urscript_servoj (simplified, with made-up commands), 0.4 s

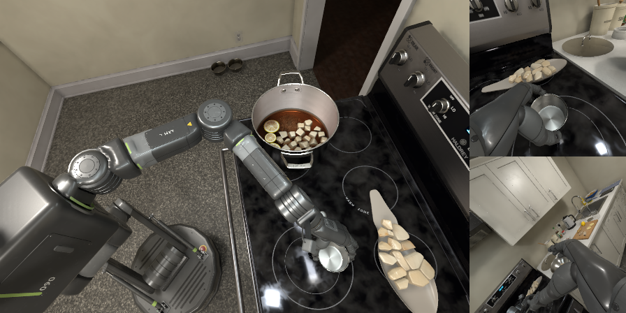R joints 93 60 -31 142 -108 73 -44, 327 -105 471, 34 92 -17, 94 -34 5, 96, tips 15 -12 123, 21 106 124, 4 106 125, -13 107 122, -28 104 102. L joints 77 68 -85 84 62 -40 76, 591 433 36, 28 -38 -88, -80 -60 0, 69, tips 15 -6 124, 21 -91 125, 4 -90 125, -12 -85 122, -27 -85 110. Torso joints 323. Camera 498 276 780, -38 31 -87, 79 60 -14
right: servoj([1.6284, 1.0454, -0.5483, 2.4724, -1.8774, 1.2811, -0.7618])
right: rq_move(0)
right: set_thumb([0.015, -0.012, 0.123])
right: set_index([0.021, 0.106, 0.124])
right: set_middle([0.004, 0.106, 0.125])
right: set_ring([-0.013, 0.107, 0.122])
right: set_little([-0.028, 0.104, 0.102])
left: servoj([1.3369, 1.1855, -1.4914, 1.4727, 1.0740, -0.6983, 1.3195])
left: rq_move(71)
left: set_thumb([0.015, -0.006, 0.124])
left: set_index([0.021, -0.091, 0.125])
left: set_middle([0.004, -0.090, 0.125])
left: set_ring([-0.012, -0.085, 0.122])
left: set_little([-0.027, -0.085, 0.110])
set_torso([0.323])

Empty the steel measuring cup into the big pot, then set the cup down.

left: servoj([1.3357, 1.1882, -1.4914, 1.4757, 1.0725, -0.6974, 1.3209])
left: rq_move(60)
left: set_thumb([0.015, -0.004, 0.124])
left: set_index([0.021, -0.093, 0.125])
left: set_middle([0.004, -0.093, 0.125])
left: set_ring([-0.012, -0.088, 0.122])
left: set_little([-0.027, -0.087, 0.109])
